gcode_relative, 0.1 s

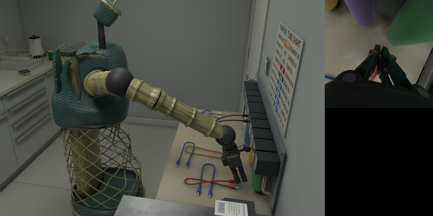R 865 -592 872, 37 3 -93, 11 -99 1, 5. Base. Camera 689 -1680 1688, -14 90 -41, 99 16 0

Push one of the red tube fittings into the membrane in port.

G91 G1 X-1.1 Y-8.0 Z6.5 A0.1 B-0.1 C-3.6 S0.1
